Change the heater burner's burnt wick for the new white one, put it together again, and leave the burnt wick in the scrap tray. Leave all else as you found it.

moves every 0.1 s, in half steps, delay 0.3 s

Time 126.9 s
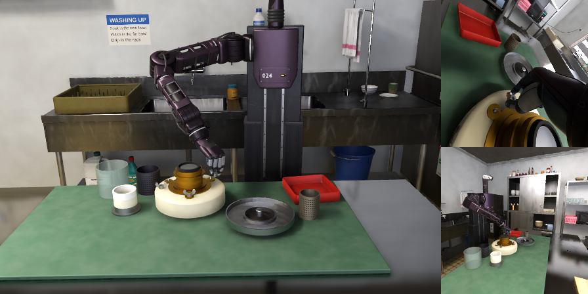C519 R494624547500600500576500436004t513527604i514548605m505538553r491536547l482535543e448546612

R504524499t501512496
R502514502
hold
hold
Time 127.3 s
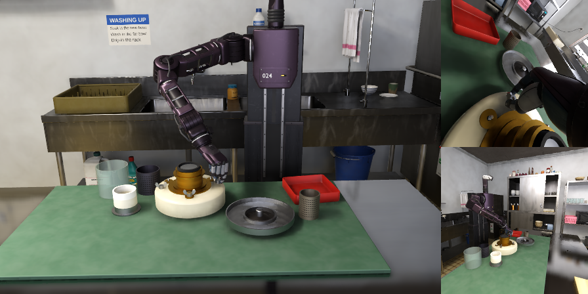C519 R496628544500600500576500435004t513527604i514549605m505538553r491536547l482535543e451550608

hold
Rt501506498i501494498
Rt500499500i500499500
Rt500498500i500502500
Rt500496500i499504500
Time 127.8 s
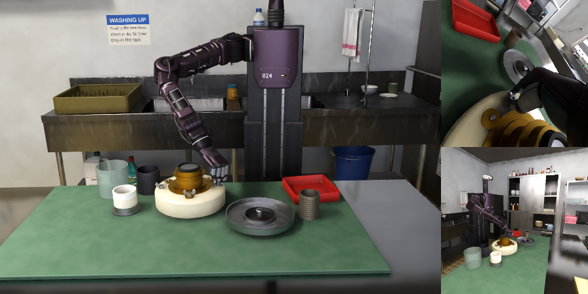C519 R496629544500600500576500435003t512528604i514549605m505538553r491536547l482535543e452551608

Rt500493500i499510500m500500502r500500501l500500501
Rt500493500i499509500m500499505r500497503l500499503
Rt500496500m500499504r500498505
Ri500502500m500499506r500499503l500499504
